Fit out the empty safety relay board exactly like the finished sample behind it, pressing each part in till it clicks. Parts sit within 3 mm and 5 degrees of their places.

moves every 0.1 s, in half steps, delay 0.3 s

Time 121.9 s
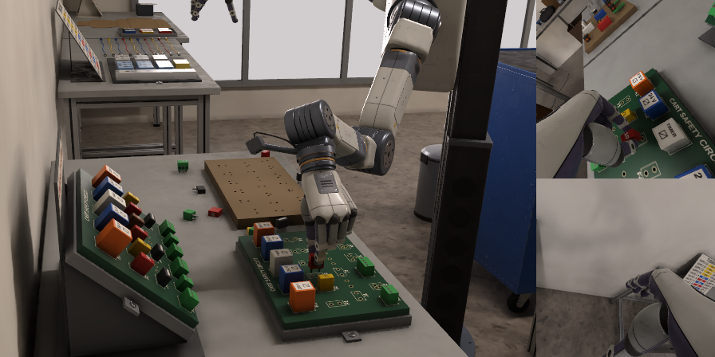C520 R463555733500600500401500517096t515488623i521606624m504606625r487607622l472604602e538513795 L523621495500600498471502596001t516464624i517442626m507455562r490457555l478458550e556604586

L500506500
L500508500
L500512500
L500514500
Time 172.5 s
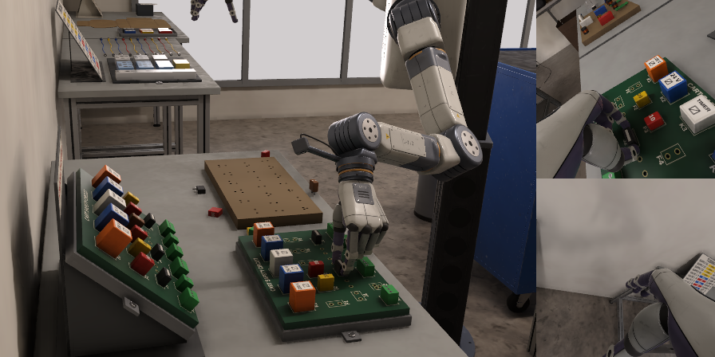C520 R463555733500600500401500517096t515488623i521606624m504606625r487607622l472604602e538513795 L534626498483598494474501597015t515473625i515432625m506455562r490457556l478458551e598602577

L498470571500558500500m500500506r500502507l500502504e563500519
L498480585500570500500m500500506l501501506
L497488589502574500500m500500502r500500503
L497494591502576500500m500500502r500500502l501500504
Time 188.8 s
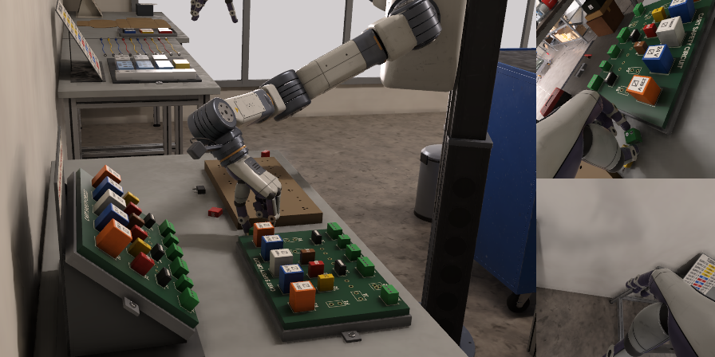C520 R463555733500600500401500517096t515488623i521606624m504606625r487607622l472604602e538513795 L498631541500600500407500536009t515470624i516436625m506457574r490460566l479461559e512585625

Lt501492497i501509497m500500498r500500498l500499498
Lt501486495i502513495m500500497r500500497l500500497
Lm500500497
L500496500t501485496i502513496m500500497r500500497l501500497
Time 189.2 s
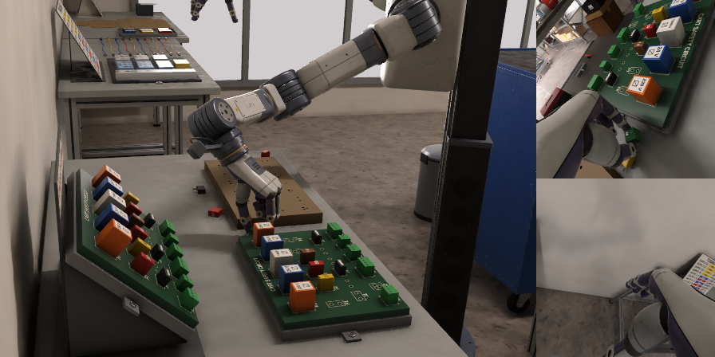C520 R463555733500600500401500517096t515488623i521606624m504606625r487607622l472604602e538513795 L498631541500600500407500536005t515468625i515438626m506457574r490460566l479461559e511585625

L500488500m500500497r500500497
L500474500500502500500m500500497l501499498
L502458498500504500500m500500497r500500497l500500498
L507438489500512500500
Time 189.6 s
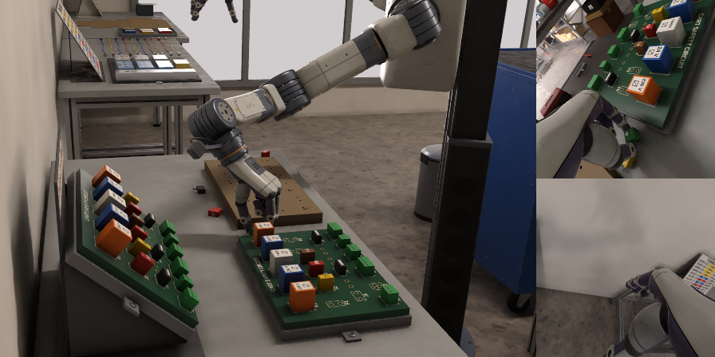C520 R463555733500600500401500517096t515488623i521606624m504606625r487607622l472604602e538513795 L498630541500600500407500536004t515467624i515439625m506456570r490460562l479461556e511585625

L519418477500528500500m500500497r500499497l500500498e487480510
L534414464500546500500
L545424452500564500500m500500497l500499499
L552448443500574500500
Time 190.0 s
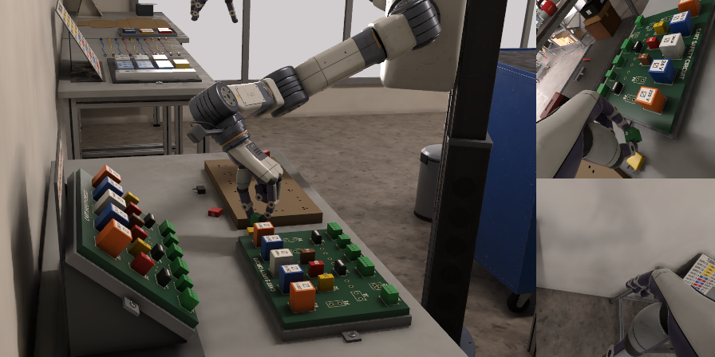C520 R463555733500600500401500517096t515488623i521606624m504606625r487607622l472604602e538513795 L499622539500600500409500541004t515466624i515438625m506456567r490460559l479461553e510583626

L553468439500578498500m500499498r499499499l500499499
L555482439500578498500
L553492441498578500500
L553498441498578500500r500498499l500499499
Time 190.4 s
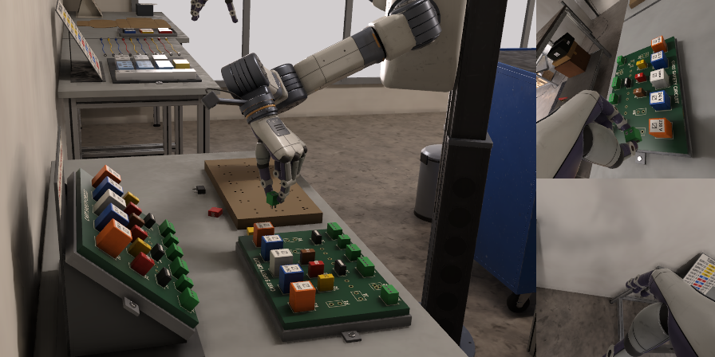C520 R463555733500600500401500517096t515488623i521606624m504606625r487607622l472604602e538513795 L507608530499600501434499575004t515466624i515438625m506456564r490459557l479460552e509582627

L555500441498578500500
L555500439500578500500
L553502439500578500500
L553502439500578502500
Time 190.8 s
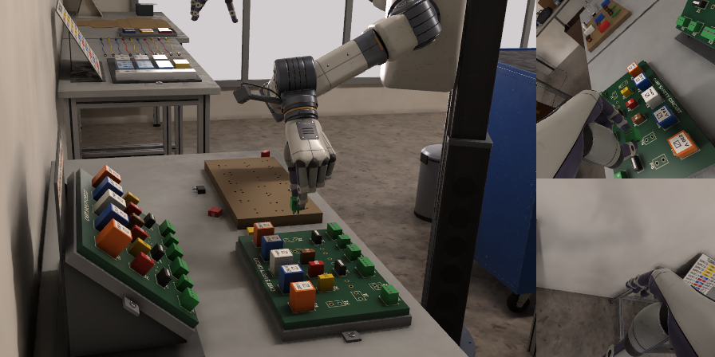C520 R463555733500600500401500517096t515488623i521606624m504606625r487607622l472604602e538513795 L518607519500600500480500598004t515466624i515438625m506455563r490457556l478459551e512585622

L553502441500578502500
L553502441500578502500
L553504441500578502500
L553510441500578502500
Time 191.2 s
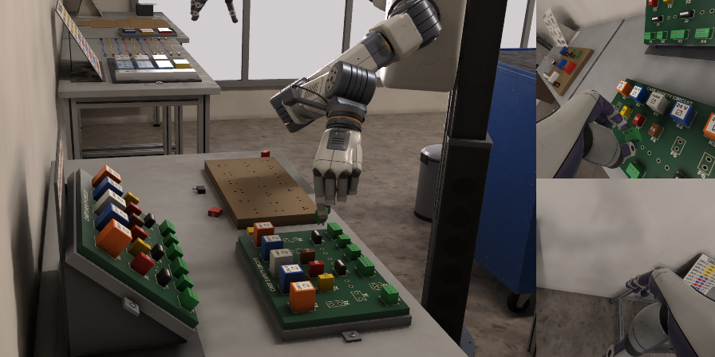C520 R463555733500600500401500517096t515488623i521606624m504606625r487607622l472604602e538513795 L528607507501600500531500595004t515466624i515438625m506455563r490457556l478458551e518586606

L554516443500578502500
L550526446500572502500
L545534452500566502500
L536544461500552500500
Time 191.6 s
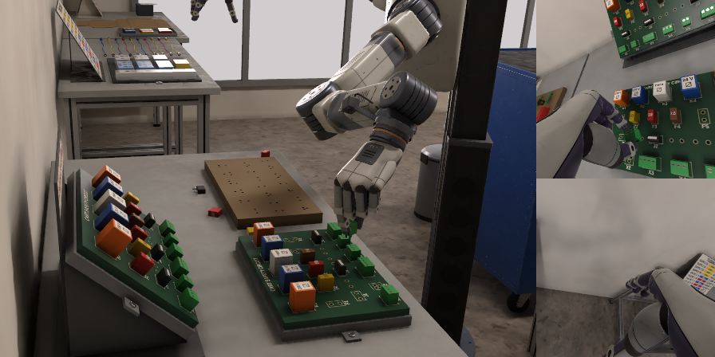C520 R463555733500600500401500517096t515488623i521606624m504606625r487607622l472604602e538513795 L538608496501600500574500568004t515466624i515438625m506455563r490457556l478458551e532583585

L525548475500536500500
L512548484500520500500
L505538493498510500500
L502524498
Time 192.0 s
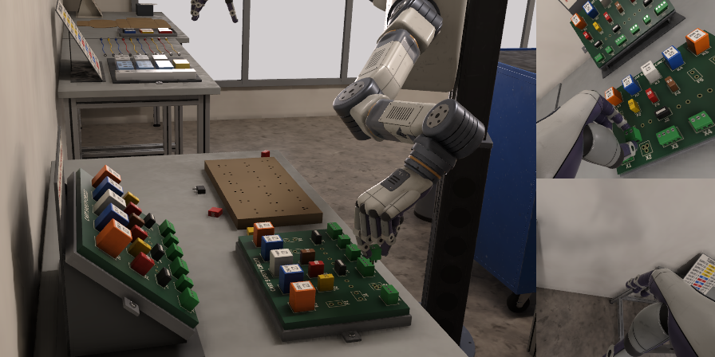C520 R463555732500600500401500517096t515488623i521606624m504606625r487607622l472604602e538513795 L547615487500600500594500533004t515466624i515438625m506455563r490457556l478458551e549578569

hold
hold
L500500500
hold
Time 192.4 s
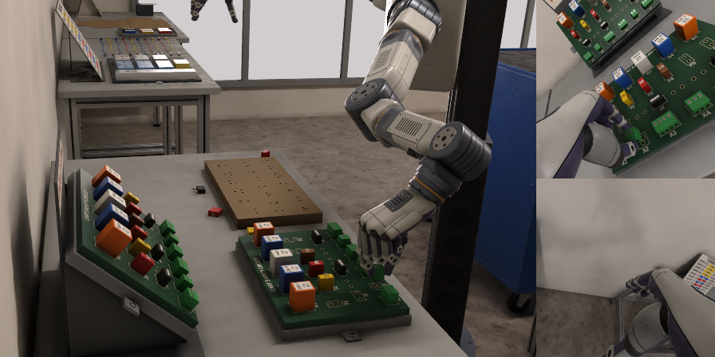C520 R463555733500600500401500517096t515488623i521606624m504606625r487607622l472604602e538513795 L548622485500600500597500526004t515466624i515438625m506455563r490457556l478458551e554577566

L500502500500498502500
L504504502499488506500
L506506503497478508500
L504506503499482506500
L500504502
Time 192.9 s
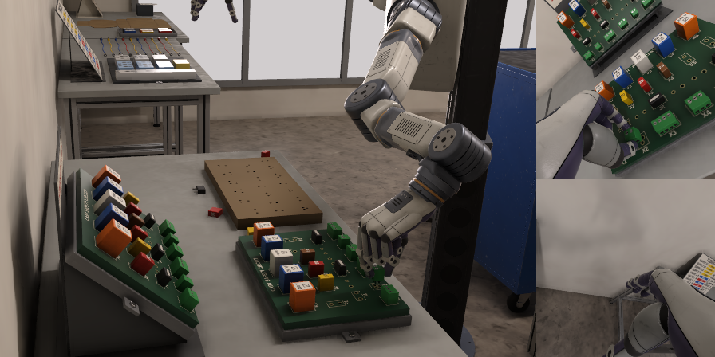C520 R463555733500600500401500517096t515488623i521606624m504606625r487607622l472604602e538513795 L548622485499600500596501527004t515466624i515438625m506455563r490457556l478458551e554578567

L500506500
L500508500500500500500
L500510500
L500510500
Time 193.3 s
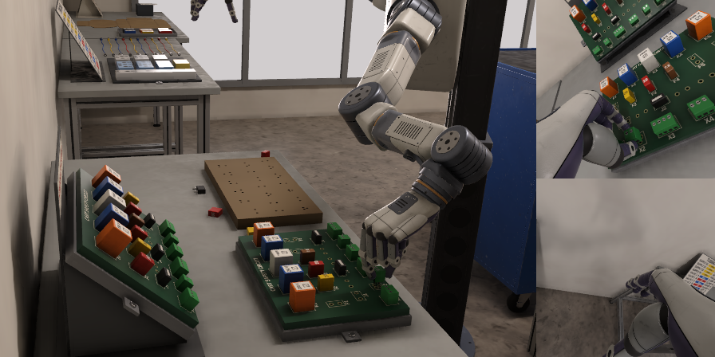C520 R463555733500600500401500517096t515488623i521606624m504606625r487607622l472604602e538513795 L548623486496600498593504536004t515466624i515438625m506455563r490457556l478458551e552580569

hold
hold
hold
L500508500
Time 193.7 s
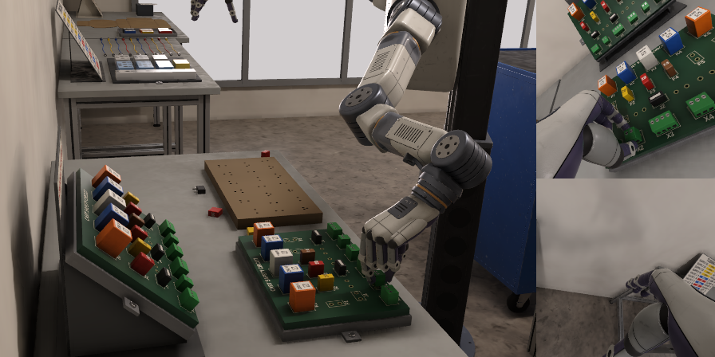C520 R463555733500600500401500517096t515488623i521606624m504606625r487607622l472604602e538513795 L548625486496600498593504536004t515466624i515438625m506455563r490457556l478458551e552580569

L500516500
L500520500
L500522500
L498520500500500500500
L498520500
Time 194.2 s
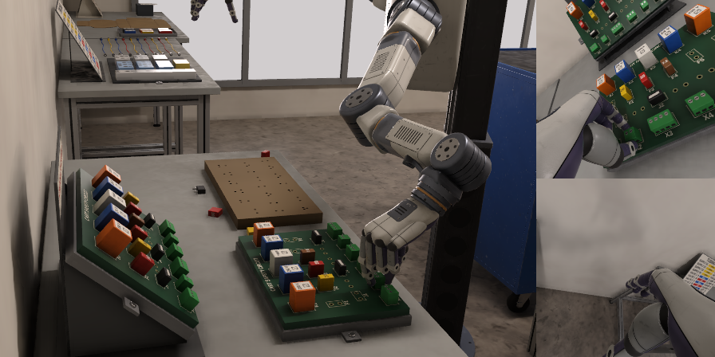C520 R463555733500600500401500517096t515488623i521606624m504606625r487607622l472604602e538513795 L548626486496600498593504536004t515466624i515438625m506455563r490457556l478458551e552581569

hold
hold
hold
L498506500t501489496e494494499
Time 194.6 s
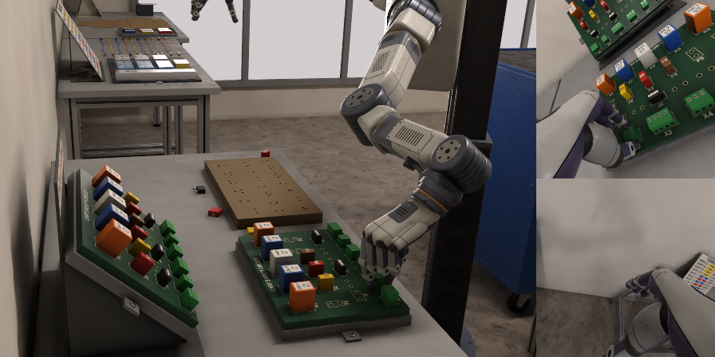C520 R463555733500600500401500517096t515488623i521606624m504606625r487607622l472604602e538513795 L549626486495600497593505537004t514465624i515438625m506455563r490457556l478458551e553581569

L498496500t501490497i502513496
L498496498t502491497i502512496
L500496500
Lt501490497i502510497
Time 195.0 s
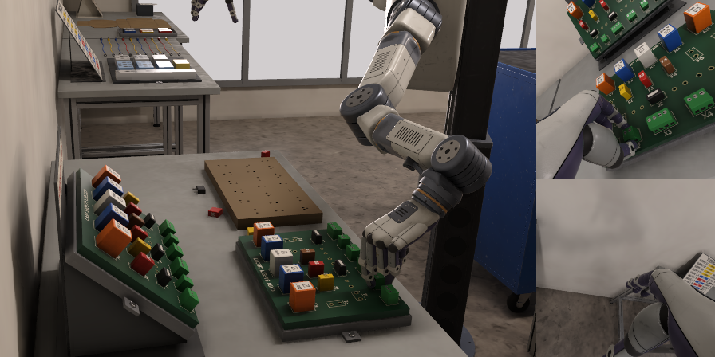C520 R463556733500600500401500517096t515488623i521606624m504606625r487607622l472604602e538513795 L549626486495600498593505537004t514466624i515438625m506455563r490457556l478458551e552581569

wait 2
L500498500t501495499i501505499
Lt500501500i499500500
L500500500t500502500i499498500
Lt500504500i500496500
Lt500510500i500490500m500500502r500501502l500501501
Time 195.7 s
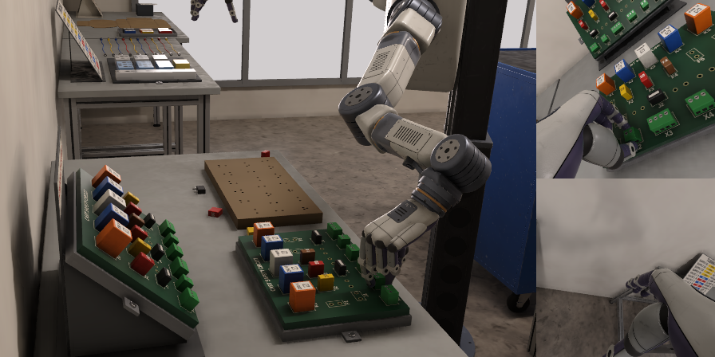C520 R463555732500600500401500517096t515488623i521606624m504606625r487607622l472604602e538513795 L548626486496600498593505537006t515467624i516438626m506455563r490457556l478458551e552580569

Li500492500m500501505r500504504l501502505
Lm500500506r500501505l500501504
Lt501502500m500500506r500501503l501502504
Lm500500506r500499504l501501504
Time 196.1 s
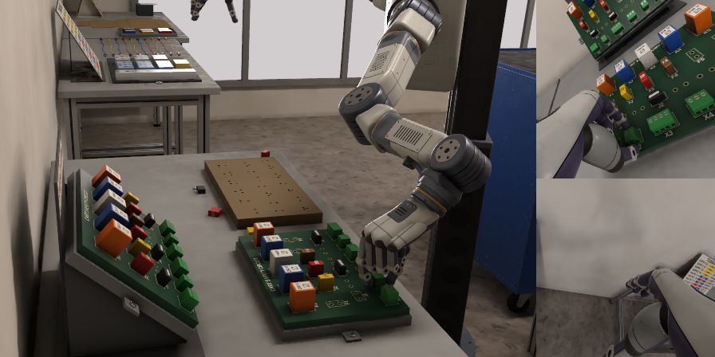C520 R463555733500600500401500517096t515488623i521606624m504606625r487607622l472604602e538513795 L548626486496600498593505537016t514474625i515431626m506455564r490458557l478459551e552580569

Lm500501504l501501504
Lm500500503r500499503
L500498500r500500502
L500486500m500500501l500500501
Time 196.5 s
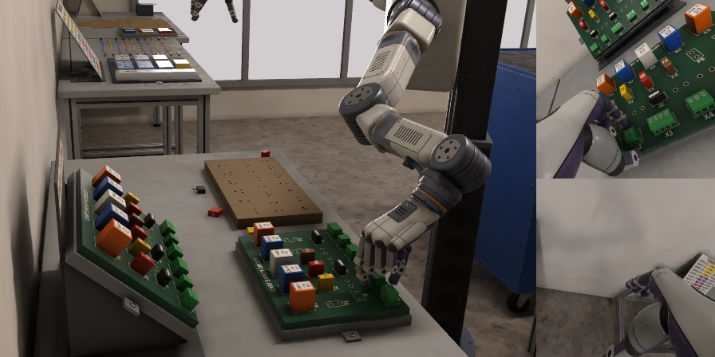C520 R463555733500600500401500517096t515488623i521606624m504606625r487607622l472604602e538513795 L548626486496600498593505537021t515478625i515428626m506456572r490459562l479461557e552580569

L500466500r500501501
L493452511500496500500r500501501
L481448528500490500500
L460462555502480500500
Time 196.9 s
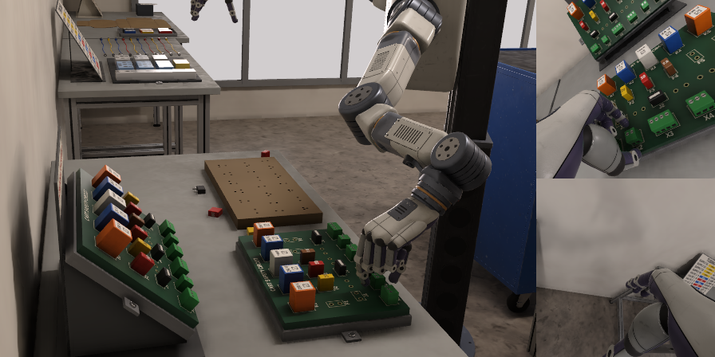C520 R463555733500600500401500517096t515488623i521606624m504606625r487607622l472604602e538513795 L548625486496600498593505536021t515478625i515428626m506456574r490459565l479461559e552580569

L441480582502472500500
L426496602502466500500
L422502608502462498500
L422502608502462498500e406524636
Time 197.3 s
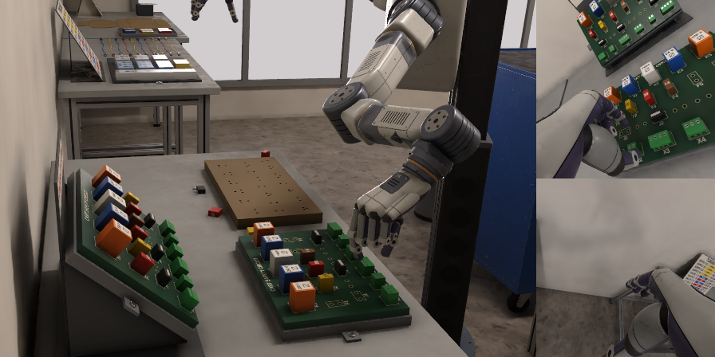C520 R463555733500600500401500517096t515488623i521606624m504606625r487607622l472604602e538513795 L544616492496600498589505545021t515478625i515428626m506457574r490460566l479461560e544581574

L424502608502462498500
L424502608502462500500
L422504608502462500500
L422504608502462498500
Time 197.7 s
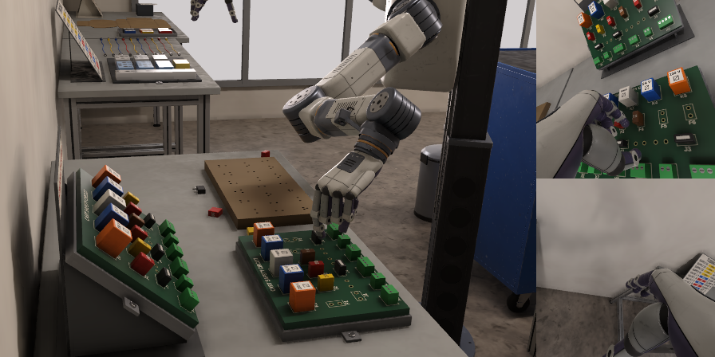C520 R463555733500600500401500517096t515488623i521606624m504606625r487607622l472604602e538513795 L529616513497600497576504565021t515478625i515428626m506457574r490460566l479461560e525588597

L422504608502462498500
L422502608502462498500
L422502608502462500500e501490645
L424502608502462498500e532522629
